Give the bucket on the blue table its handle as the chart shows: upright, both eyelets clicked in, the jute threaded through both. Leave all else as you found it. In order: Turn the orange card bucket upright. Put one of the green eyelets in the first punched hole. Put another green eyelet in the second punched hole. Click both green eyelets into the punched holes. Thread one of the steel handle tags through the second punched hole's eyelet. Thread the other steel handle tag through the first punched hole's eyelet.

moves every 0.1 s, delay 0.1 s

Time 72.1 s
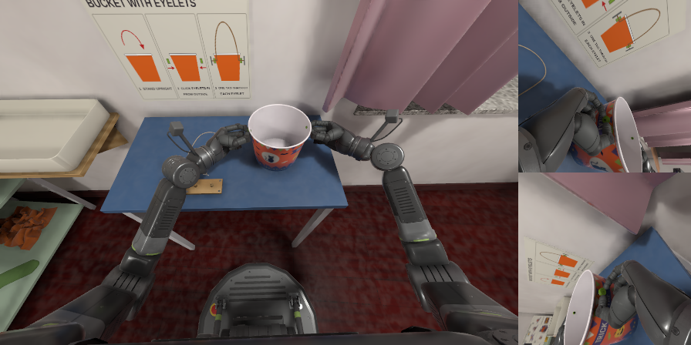C557 R536595348400497507505532595007t517531606i518560608m506545563r490543556l478542551e600616249 L496595344597494522519468407007t518469607i519440608m506455562r490457556l478459551e425626246 E498547

Rm500498507r500498506l500499504 Lm500502507l501502505
Rm500499507r500499504l501497504 Lt499499500i499499500m500501507r500501507
Rm500500506r500499507l501498505 Lm500500506
R501499499r500499505 L498499499r500500504l500500502
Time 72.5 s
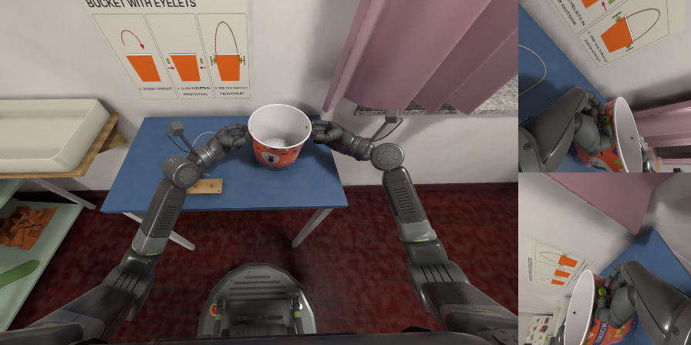C557 R536595348400497507505532595011t517529607i517566608m506543570r490541561l478540555e600616249 L496595344597494522519468407010t518472606i518435608m506457570r490459561l479461555e425626246 E498547

R503499499r500499503 L496500499
R505499500500499501500r500500502l500500502 L494500499m500500501r500500502l500500502e493498498
R505498500500498502500i500499499m500500501 L494499498e492498498
R505497500500497503500 L494498498l501500502e493498499
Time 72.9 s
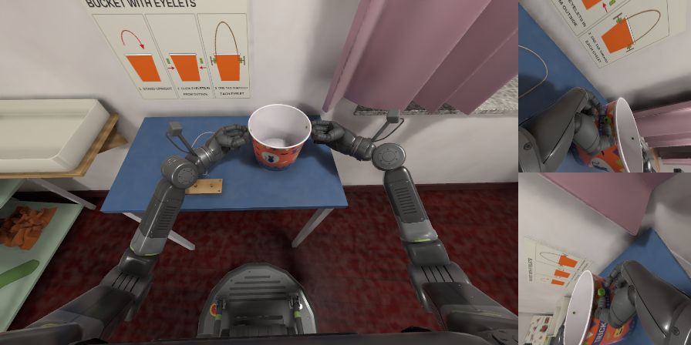C557 R537595348400497506505532595011t517529606i517566608m506543574r490540565l479539559e600616249 L494595344597494522519468407010t517471607i518435608m506457574r490459565l478461557e423625246 E498547

R504497500500496503500 L495498498501500499500e494499499
hold
L499499499
hold
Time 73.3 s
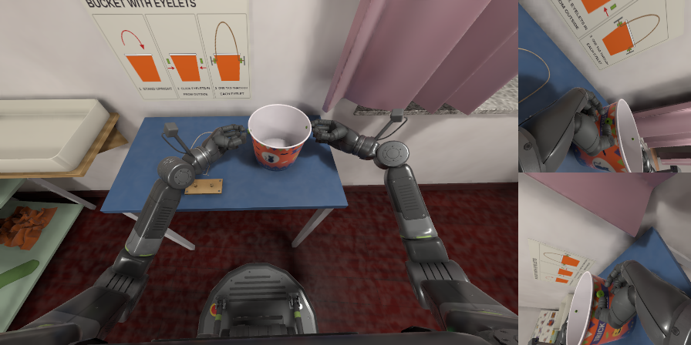C557 R539595348400493502500532595011t517529606i517565607m507543574r490541566l478539560e600616250 L493595344597493522519468407010t517471607i518435608m507457574r490459566l479461559e421625245 E498547

Rt500503500i500498500 Lt500497500i500503500
Rt500505500i500495500 Lt500495500i500505500
hold
Ri500495500 Lt500497500i500505500
Ri500495500 Li500505500
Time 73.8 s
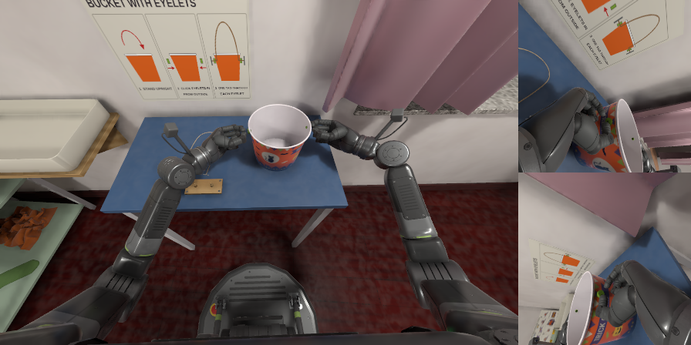C557 R539595348400493502500532595005t517533607i518561608m507543574r490541566l478539560e600616250 L493595344597493522519468407004t517467607i518439608m507457574r490459566l479461559e421625245 E498547

Rt500501500i500495500 Lt500498500i501505500
Rt501502500i501495500 Lt500498500i501505500
Rt501503500i501495500 Lt500497500i501505500
Rt500503500i500495500 Lt500497500i500504500
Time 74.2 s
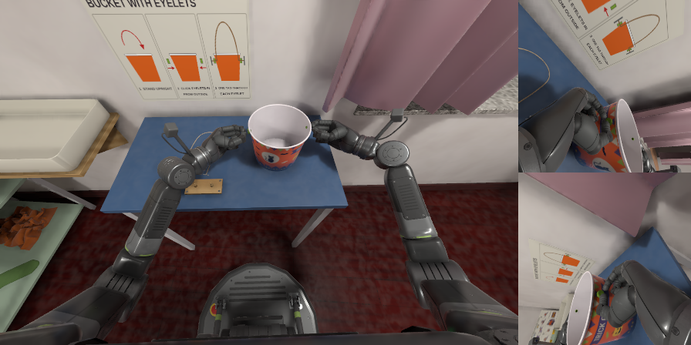C557 R539595348400493502500532595000t517534607i519556608m507543574r490541566l478539560e600616250 L493595344597493522519468407000t517465607i519445608m507457574r490459566l479461559e421625245 E498547

Rt500503500i500497500 Lt500497500
Rt500503500 Lt500496500
Rt500504500 Lt500495499
Rt500505500 Lt500500499i500501499
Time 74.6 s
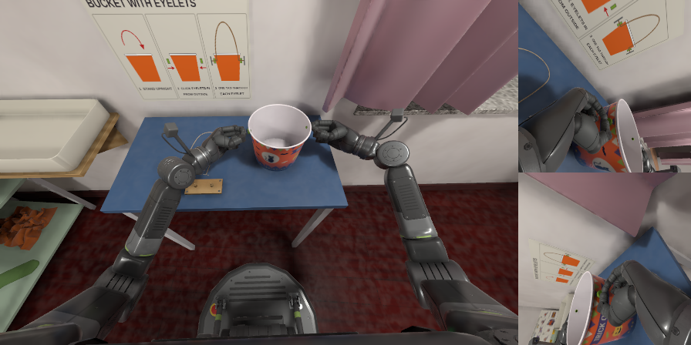C557 R539595348400493502500532595000t518538607i519552608m507543574r490541566l478539560e600616250 L493595344597493522519468407000t517462607i519448608m507457574r490459566l479461559e421625245 E498547

Rt500500499i500499499 Lt501498498i501503498m500500499r500500499l500500499
Rt500502498i501496498m500500498r500500498l500500499 Lm500500497r500500497l500500498
Ri501496498m500500497r500500497l501500497 Lt501496498i501504498
R498499499m500500497 L501499499t500498499i500503499m500500497r500500497l500500498
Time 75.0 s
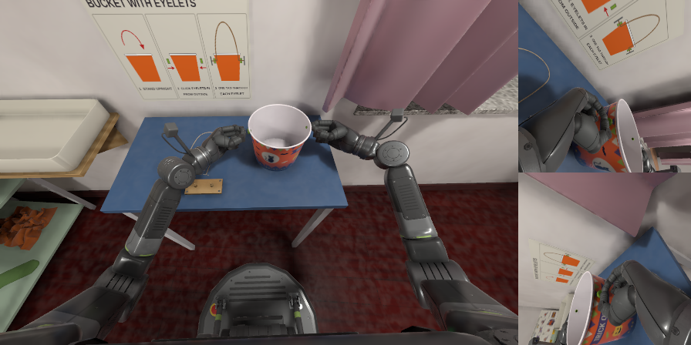C557 R539595348400493502500532595000t517539606i519551608m507543573r490541565l478539559e600616250 L493595344597493522519468407000t518461606i520449608m507457572r490459564l479461558e421625245 E498547

R495498499m500500497r500500497l501500497 L504499500t500498499i500502499m500500497r500500497l500499498
R492498498m500500497l500501498 L506499500
R492498498r499501498 L507498500r499499498l500499499
R492499498l500501499 L507498499
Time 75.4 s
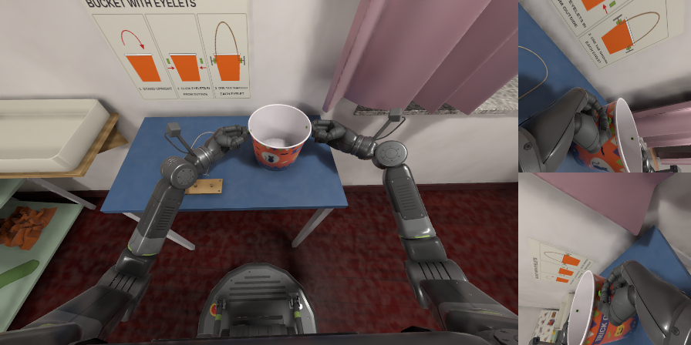C557 R538594348400493502500532595000t517540606i520551608m507544569r491541562l479540556e599616250 L494595344597493522519468407000t518461606i519449608m507457569r490459561l479460556e422625246 E498547

R491499498t500504498i500497498 L508499499t501495497i501505497
R489499497t501507497i501493497m500500499r500500499l500500499 L509499499t501491496i501508496m500499498r500499498l500500498
R488499497t501509496i501492496m500500497r500501497l500500498 L510499499t501491496i501509496m500500497r500499497l500499498
R488499497 L510499499m500500497
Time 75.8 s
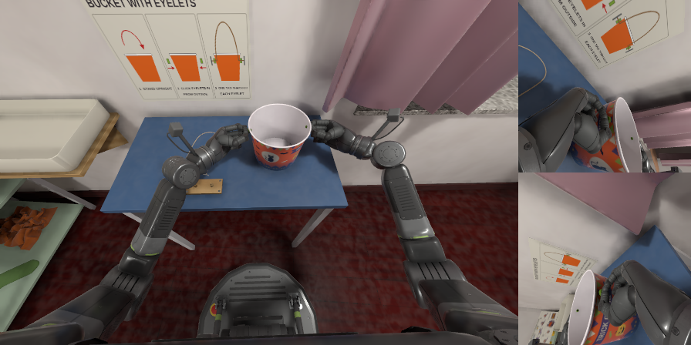C557 R537594348400493503501532595000t517540605i520551606m507544568r490541561l478540555e599616250 L495594344597493523520469407000t518460605i521449606m507456567r490458560l478460554e424625246 E498547

Rt501509496i501492496m500500497r500501497l500501498 L510499498m500500497r500499497l501499498
Rm500501497r500501498l500501498 Ll500499498
R489500496r500501498 Lm500499498
hold
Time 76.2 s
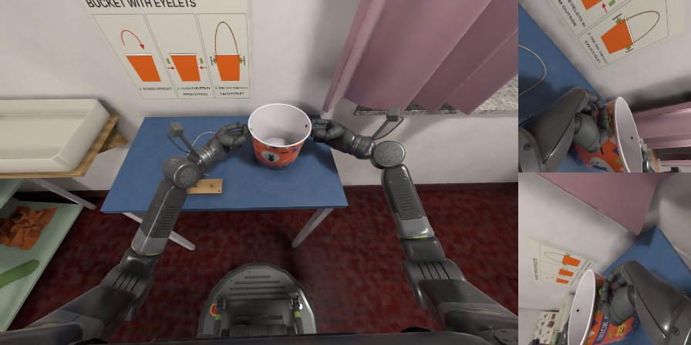C557 R537594349400493503501532595000t517541604i520550605m507544564r490543557l478541552e599616250 L495595345597493523520469407000t518459604i521450606m507456564r490457557l478458552e424625246 E498547

Rm500501499l500500499 Lm500499499
hold
Rr500500499 Li500508496
R491499497 L508499498
R493499497 L505499497
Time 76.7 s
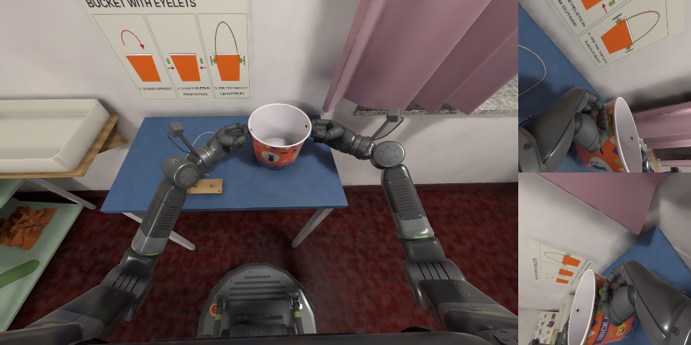C557 R537594349400493503501532595000t517541604i520550605m507545563r490543556l478541551e599616250 L495594345597492523520469407000t517459604i520450606m507455563r490457556l478458551e424626246 E498547

R498500498500499500500 L501499497
R503500498 L495500497
R512500499 L487500497
R519500501 L479500497
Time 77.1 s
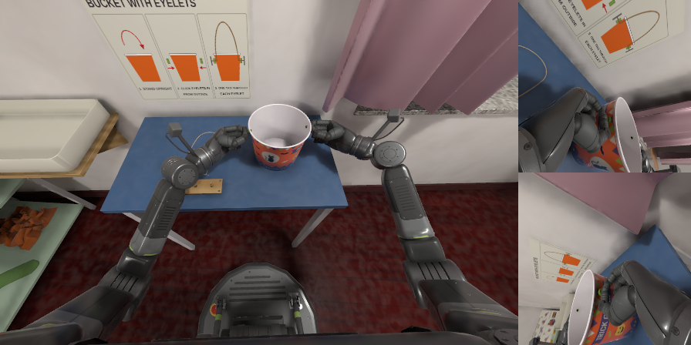C557 R538595348400492502500532595000t517540605i520550607m507545563r490543556l478541551e599616250 L494595344597493522519468407000t517459605i519450607m507455563r490457556l478458551e423625246 E498547

R520501501 L479501497
R516501501 L483501498
L491500499
R503499500 L496499499
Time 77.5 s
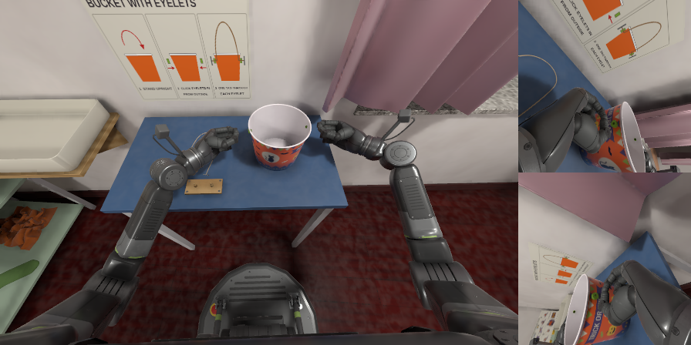C557 R545595349400493502500532595000t517541606i520550607m507545563r490543556l478541551e601615249 L487595343597493522519468407000t517459605i519450607m507455563r490457556l478458551e417624244 E498547

R500498499t501507497i501494497m500500499r500501499l500501499
Rt501501499i500499499m500501498r500501498 Lt501496499i501504498m500499498r500499498l500499498
Rt501500500i500499500m500500501r500500501l501500501 Lt501500500i500501499m500500499r500499499l500500499
R500497499501500499500t500499499i500501500m500499502 L496498500t501501500i500500499m500500501r500500501l500501500
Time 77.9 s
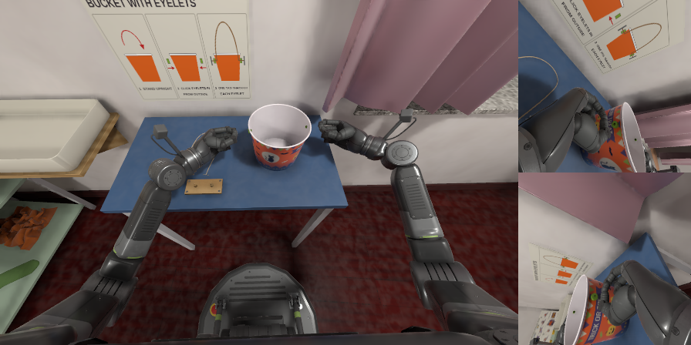C557 R545595349400493502500532595000t517540606i520551607m507546561r490544555l477542550e601615249 L487595343597493522519468407000t517459605i520449608m507454562r490457555l478457550e416623243 E498547

R501493498503499497500t500497500i500504501m500499505r500499503l501499503 L492497500t501503500i500497500m500501505r500500503l501502504
R502487497506498493500t500495500i499509500m500497508r500498507l501498506 L483496501t500504501i499494501m500502509r500501506l501503507
R504480495508498489500t500494501i498509501m500499508r500498508l501498507 L474495502t500504501i499493501m500501507r500502505l501502508
R505474494510497486500m500499507 L467493503m499500506r500501504
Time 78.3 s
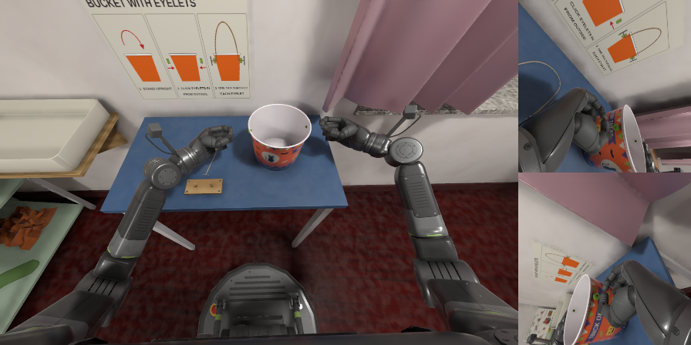C557 R546592348400499500500527596000t517536606i519557608m507543569r490541561l479540555e603614250 L483594344597493522519468407000t517463606i519445608m507457568r490457560l478460555e413622243 E498547

R506471494512497485500t500498500i499502500r500499503l500499503 L463492503t500501500
R506470494513496484500r500500502 L462491503r500500502
R505471494512496484500t500501500r500500501l500500501 L462492504m500500502r500500502
R501473493511497483500r500500501 L464492503
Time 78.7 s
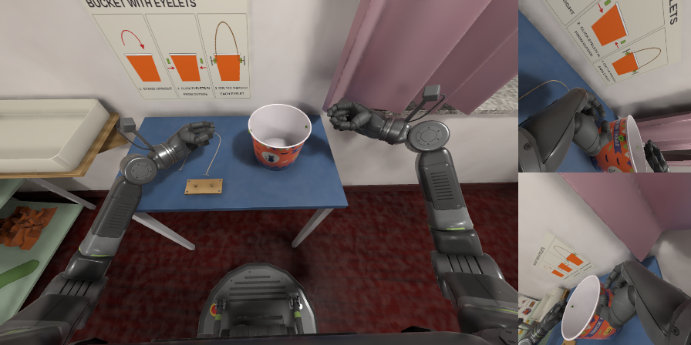C557 R549582346402520497500511599004t517533606i518561608m507543574r490541565l479539559e609607253 L468592345597493522519468407001t517465606i518441608m506456572r490458563l478461559e403617242 E498547

R494477493509497483500 L465493503t500499500r500500502
R484480492507498482500 L468493502m500500501r500501501
R473486492503499481500 L471494503r500501501
R466489491502500480500 L473494502r500501501
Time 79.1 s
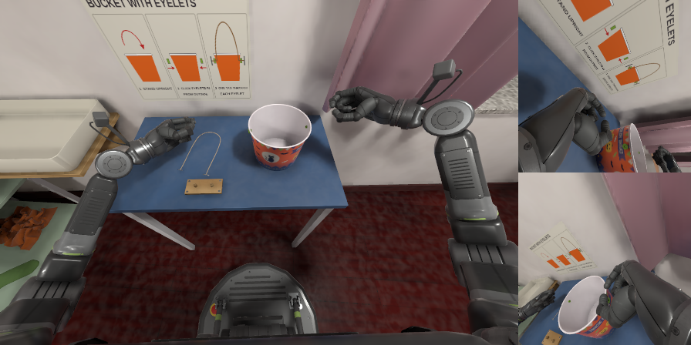C557 R545575344409542498498500600003t517534606i518561608m507543574r490540566l479539560e614599258 L455589347597493522519469407000t517464606i518441608m506456574r490459565l478461559e396612241 E498547

R464491491501500479500 L474494502
R463491491500500479500 L474494502
R463491492500500479500 L474494503
R462492492500500480500 L474494502
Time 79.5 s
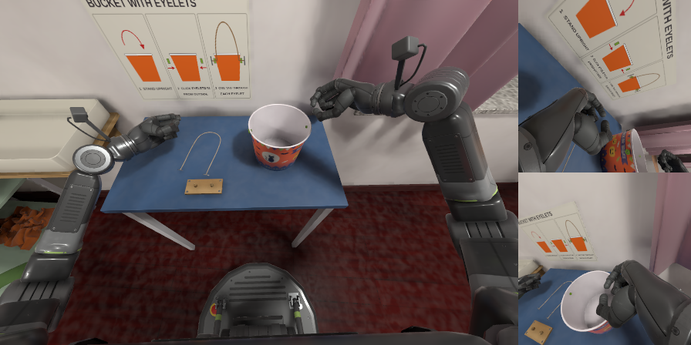C557 R532573341425566498498501600003t517534606i518561608m507543574r490540566l479539560e613591270 L445587348597493522519468407000t517464606i518441608m506457574r490460566l478461559e393610240 E498547

R463492492501500480500 L475494502
R462492491501500480500 L476494502
R461493490500501480500 L478494502
R458498488499502482500 L481495501
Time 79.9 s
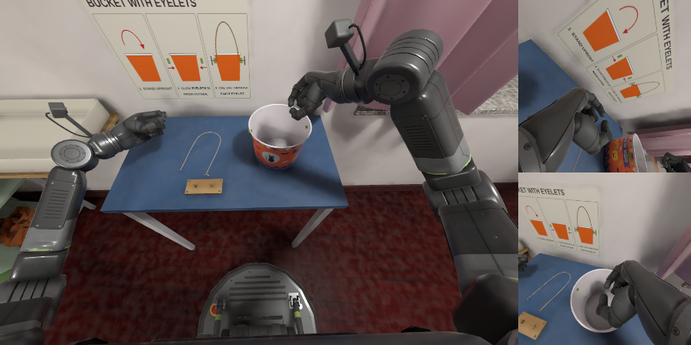C557 R518571338446584499498500600003t517534606i518561608m507543574r490540566l479539560e603582286 L435586349597493522519468407000t517464606i518441608m506457574r490460566l478461559e391608240 E498547

R454503486498504485500 L487496500
R451508483497506488500e450478529 L493497500
R447510481497508490500e452468526
R446513481497510491500e453459523
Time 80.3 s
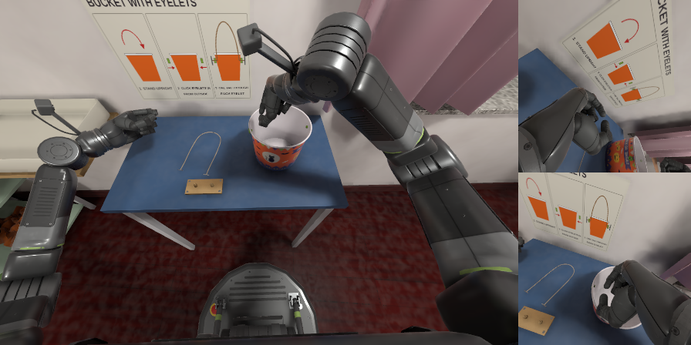C557 R500573332463593499505503600003t517534606i518561608m507543574r490540566l479539560e585573300 L430585349597493522519469407000t517464606i518441608m506457574r490460566l478461559e390606240 E498547

R446514481496510492500e450456518
R450519482496509493500e452459513
R457525485497507494500e458465507
R467536490498504496500e468474503
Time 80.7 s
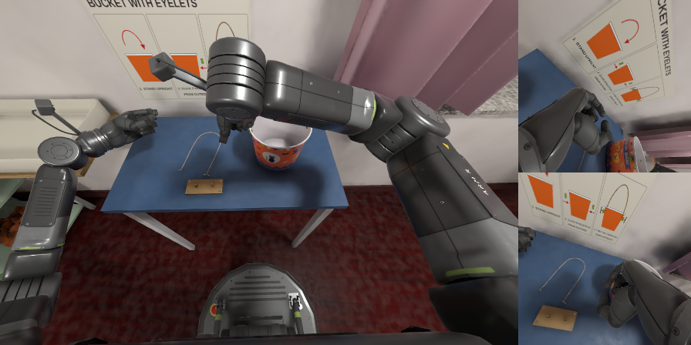C557 R480581325474596498518507598003t517534606i518561608m507543574r490540566l479539560e566557307 L431585349597493522519468407000t517464606i518441608m506457574r490460566l478461559e390606241 E498547

R476545495499502498500e479490501
R483551498e484510499
R484554498e484525498
R486549498e486527497
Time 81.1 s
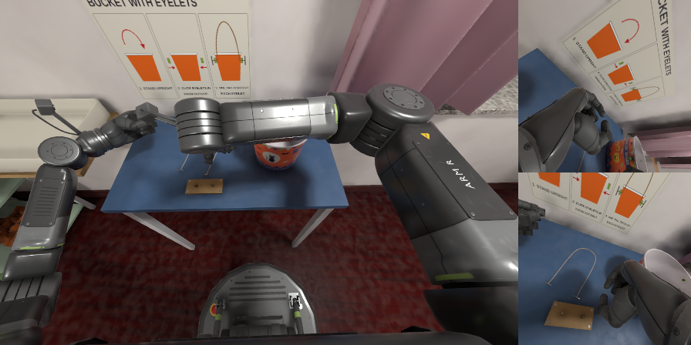C557 R470599323477597498521507597003t517534606i518561608m507543574r490540566l479539560e556553308 L431585349597493522519469407000t517464606i518441608m506457574r490460566l478461559e390606241 E498547

R489544498e488528496
R492533499e492526496
R496524499
R499512499
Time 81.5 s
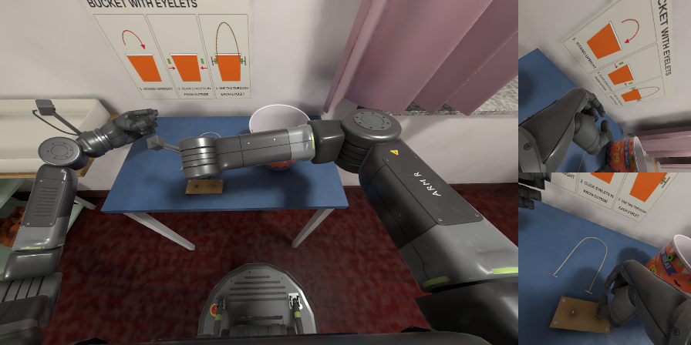C557 R466616323477597498521507597003t517534606i518561608m507543574r490540566l479539560e551563306 L431585349597493522519468407000t517464606i518441608m506457574r490460566l478461559e390606241 E498547

R500504499
hold
hold
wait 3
R502498500 L502498499
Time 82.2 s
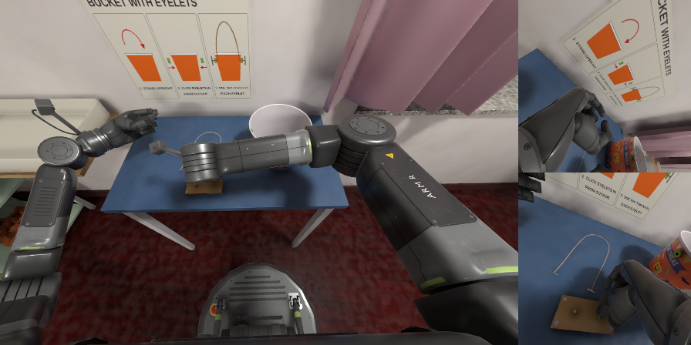C557 R465618323477597498521507598003t517534606i518561608m507543574r490540566l479539560e551566306 L431585349597493522519468407000t517464606i518441608m506457574r490460566l478461559e390606241 E498547

hold
hold
hold
R499502500
R496506500
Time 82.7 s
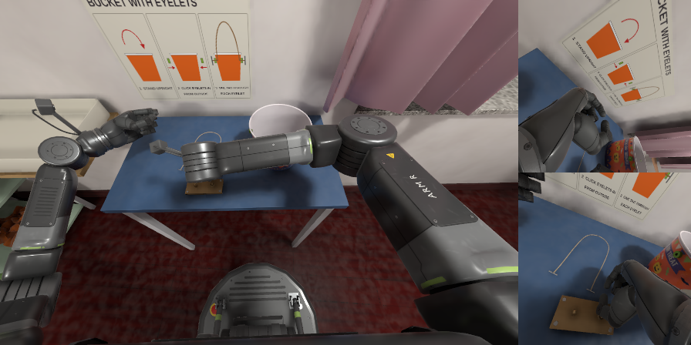C557 R466618323477597498521507598003t517534606i518561608m507543574r490540566l479539560e551566306 L431584349597493522519468407000t517464606i518441608m506457574r490460566l478461559e390606241 E498547

R493510500
R492512501e490513496
R495511501e493516495
R498509500e496516495
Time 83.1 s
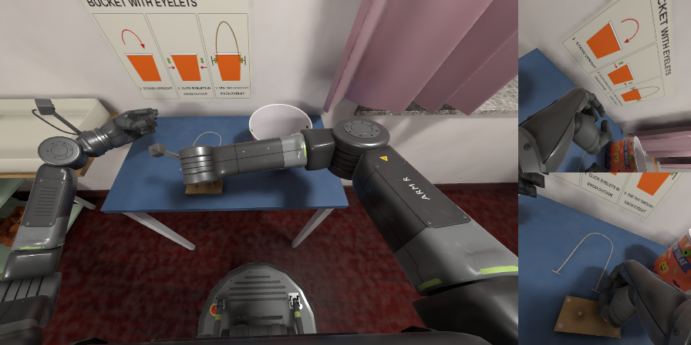C557 R463621324477597498521507598003t517534606i518561608m507543574r490540566l479539560e548569305 L431584349597493522519468407000t517464606i518441608m506457574r490460566l478461559e390606241 E498547

R500506499
R501505499
R501505499
hold
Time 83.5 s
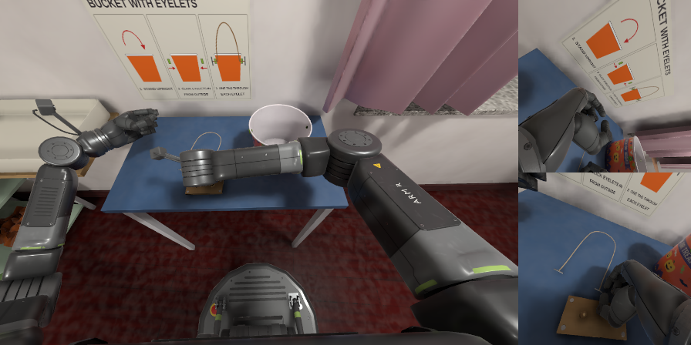C557 R462624324476597498521507598002t517535605i518561608m507543574r490540566l479539560e548573304 L431585349597493522519469407000t517464606i518441608m506457574r490460566l478461559e390606241 E498547

hold
Rt500500502i500498500
Rt500502502i500496500
Ri501496500
Rt500502502i501495500m499501501
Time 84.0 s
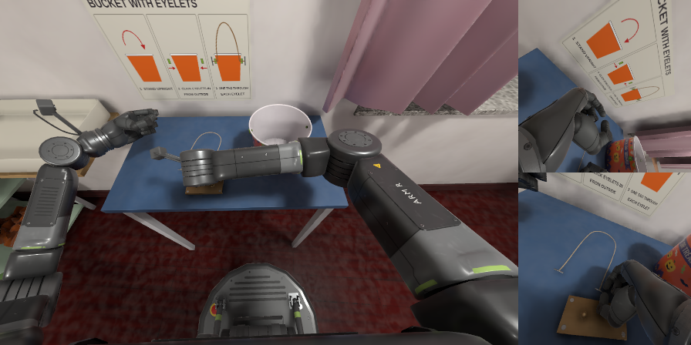C557 R462624324476597497521508598000t518536605i518558608m507543574r490540566l479539560e548573304 L431585350597493522519468407000t517464606i518441608m506457574r490460566l478461559e390606241 E498547

Ri501495500
Rt499501502i500496500
Rt499501502i500497500
Rt499502501
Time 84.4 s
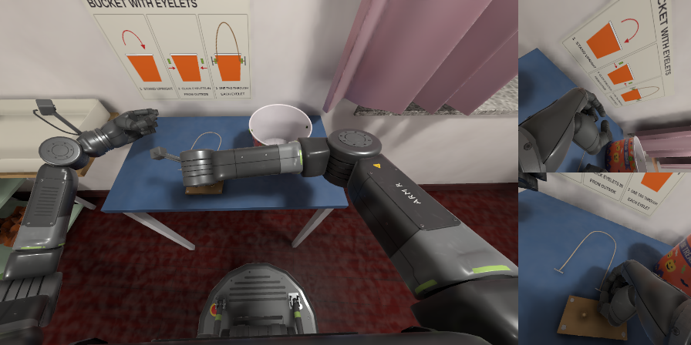C557 R462624324476597497521508598000t518539605i519553608m506544574r490540566l479539560e548573304 L431585350597493522519468407000t517464606i518441608m506457574r490460566l478461559e390606241 E498547

Rt499503501
Rt499503501
Rt499503501
Rt499500500i500498498m500500499
Rt500502499i501495497m500500497r500500497l500500498
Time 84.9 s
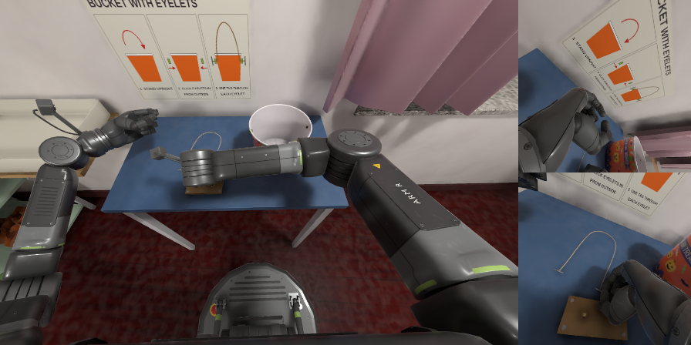C557 R462624324476597498521508598000t518541606i519553609m506544574r490540566l479539560e548573304 L431585350597493522519468407000t517464606i518441608m506457574r490460566l478461559e390606241 E498547

Rl501500497
R502502499m500500497r500500497
R502500499m500500497r500500497l501501497
R502497499m500500497r500500497
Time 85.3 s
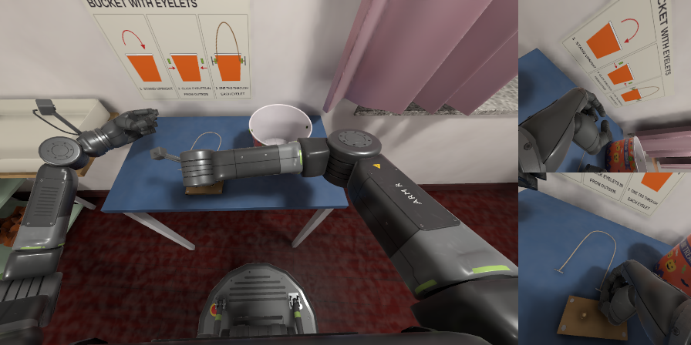C557 R462624324476597498521508598000t519541605i519552608m506544571r490540563l479539557e548573304 L431585349597493522519468407000t517464606i518441608m506457574r490460566l478461559e390606241 E498547

R501494499t499502499m500500497r500500497l500500498
R501489499t499500500i500499499m500500497r500501498l500500498
R501485499l500501499
R501484499m500500499l500501500
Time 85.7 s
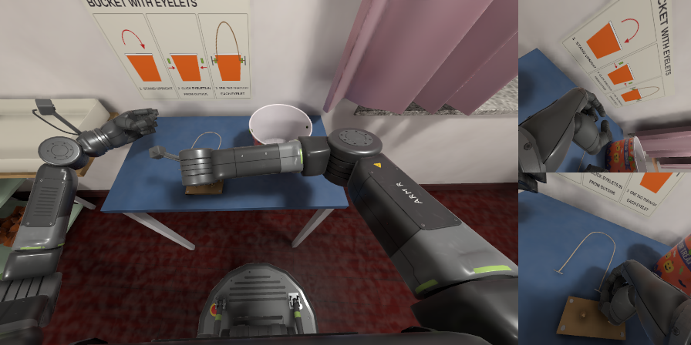C557 R462622324477597498521507597000t518541605i519552608m506544568r490541560l479540554e548572304 L431585349597493522519468407000t517464606i518441608m506457574r490460566l478461559e390606241 E498547

R501485499m500500501r499500500
R501489500r499500501 L501499499
R501494500
hold
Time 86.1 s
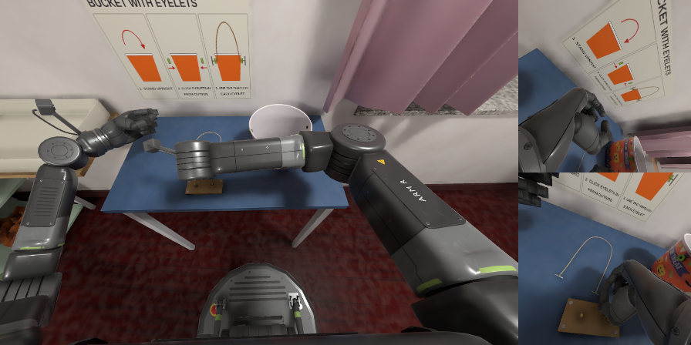C557 R462617324476597498521507598000t518540605i519552608m506544567r490541560l479541554e548570305 L431585349597493522519468407000t517464606i518441608m506457574r490460566l478461559e390606241 E498547

hold
R502501499497500501500
R503503498494500502500t500499500i500501499m500500502r500500501l500499501
R505504499492500502500t500496501i499505500m500501503r500500502l501498503
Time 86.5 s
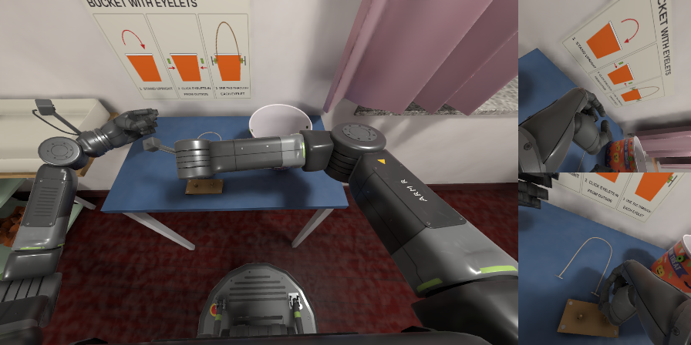C557 R462617324476597497521508597000t518540605i519552608m506544568r490541560l479541554e548570305 L431585349597493522519468407000t517464606i518441608m506457574r490460566l478461559e390606241 E498547

R505503499493500502500t500494501i499508500m500501504l500499504
R504502499495500501500m500501503r500500502l500499504
Rm500500502r500500502l500500502
Rm500500502r500500502l501500501
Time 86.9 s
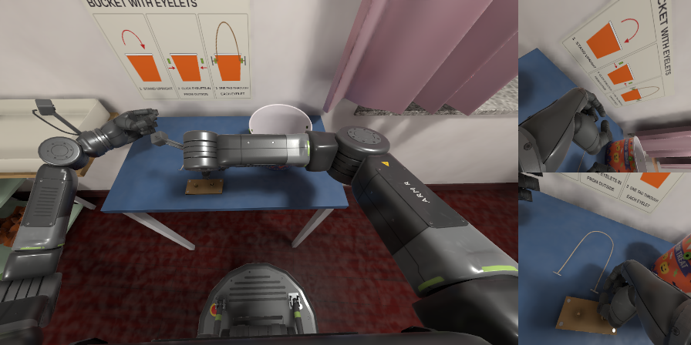C557 R464619323474596488521518596002t518535606i518559608m506545572r490541563l478539558e551572304 L431585349597493522519468407000t517464606i518441608m506457574r490460566l478461559e390606241 E498547

Rr500500502
Rm500499501
R500500500m500499501
R498504500r500499501
R497508500
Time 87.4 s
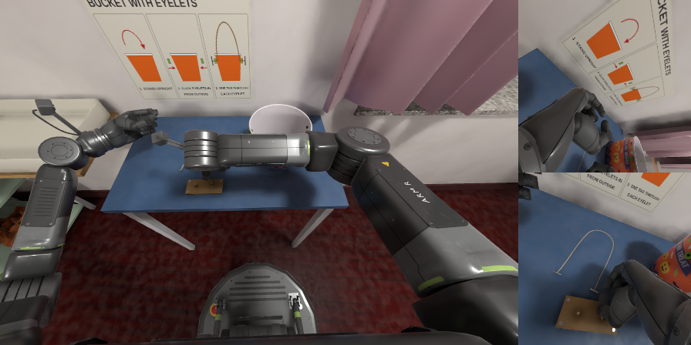C557 R464619323474596487521518596003t518534606i518561608m506544574r490541565l479539559e551572304 L431585349597493522519468407000t517464606i518441608m506457574r490460566l478461559e390606241 E498547

R497510500
R498509501
R499508500500499500500e498501500
R500507500
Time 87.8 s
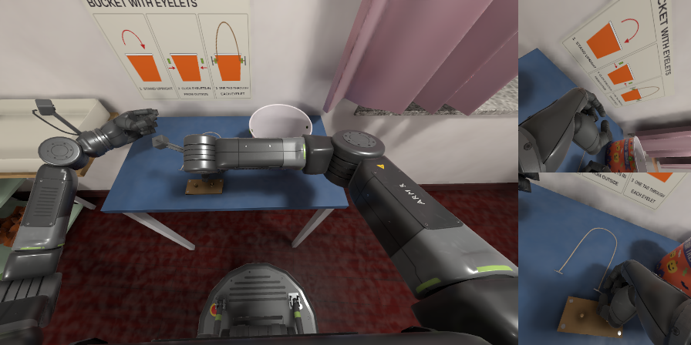C557 R462623324474596487521519596003t518534606i518561608m506544574r490540566l479539559e549574304 L431585349597493522519468407000t517464606i518441608m506457574r490460566l478461559e390606241 E498547

R501505500
hold
hold
Ri500501501
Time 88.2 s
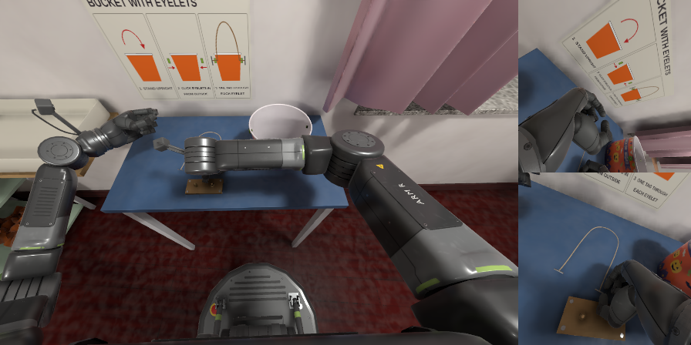C557 R462624324474596487520518596002t518534606i518560607m506543574r490540566l479539559e549574304 L431584349597493522519469407000t517464606i518441608m506457574r490460566l478461559e390606241 E498547

hold
hold
Rt500504500i500497501
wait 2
Rt500502500i501497500
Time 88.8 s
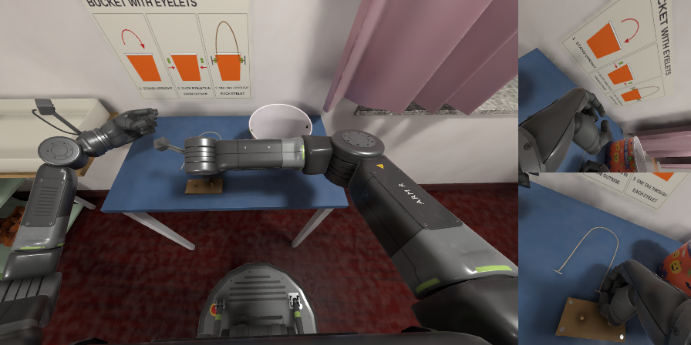C557 R462624325474596488520517596000t518538606i518558608m506543574r490540566l479539559e549574304 L431584349597493522519468407000t517464606i518441608m506457574r490460566l478461559e390606241 E498547

Ri501497500
Rt499502500i500497500
R500503497t500503500i500497501
Rt500504500
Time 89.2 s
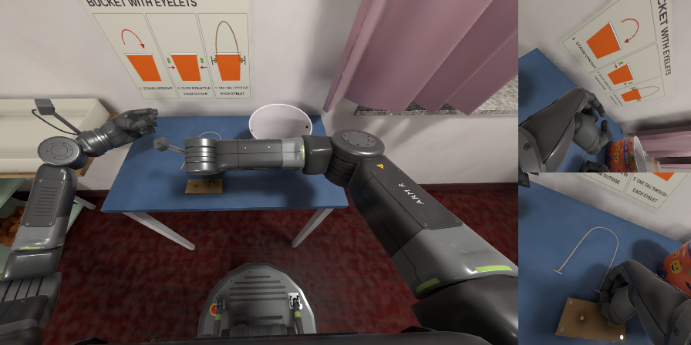C557 R462624324474596488520517596000t517539606i519555607m506543574r490540566l479539559e549574304 L431584349597493522519468407000t517464606i518441608m506457574r490460566l478461559e390606241 E498547

Rt500500499i500501500
Rt500503498i500498498m500500498r500500499l500500499
Rt500503498i500497498m500500497r500500497l500500497
Rm500500497l501500497
Rt500501500i500499500m500500497r500500497
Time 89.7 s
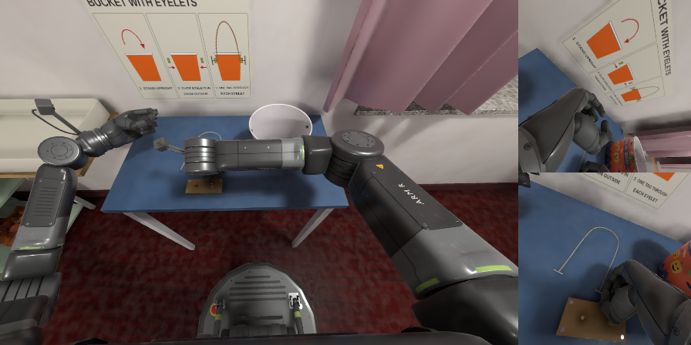C557 R462624324474596488520518596000t517542605i519554607m506544572r490540564l479539557e549574304 L431584349597493522519468407000t517464606i518441608m506457574r490460566l478461559e390606241 E498547

Rm500500497r500500497l500501498
R501501497m500500497r500501498
R501499497
R501495498r500501499
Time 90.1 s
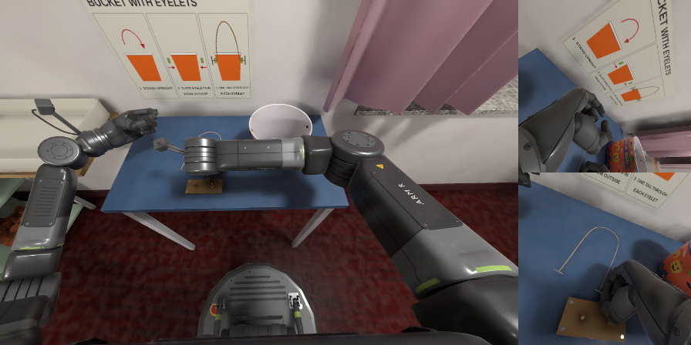C557 R462624324475596488520518596000t517542606i519554607m506544568r490540561l479540555e549574304 L431584349597493522519468407000t517464606i518441608m506457574r490460566l478461559e390606241 E498547

R501491499i500498500
R501487499
R501485499
R501484499
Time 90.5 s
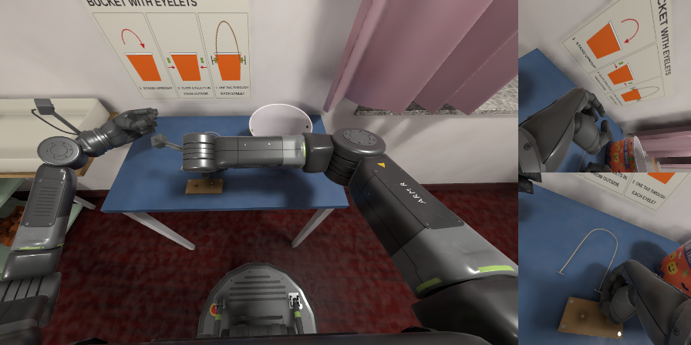C557 R462621324475596487520518596000t517542606i519554608m507544568r490541560l478540555e549573304 L431584349597493522519468407000t517464606i518441608m506457574r490460566l478461559e390606240 E498547

R501486499
R501492499
hold
hold
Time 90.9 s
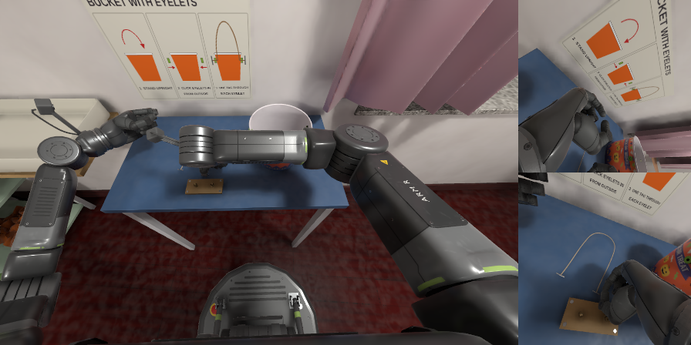C557 R462617324475596487520518596000t517542606i519554608m507544568r490541560l478540555e549571305 L431584349597493522519468407000t517464606i518441608m506457574r490460566l478461559e390606240 E498547

Ri500498499
R501498499
R500501501
R499505505
R498510509
R497512511
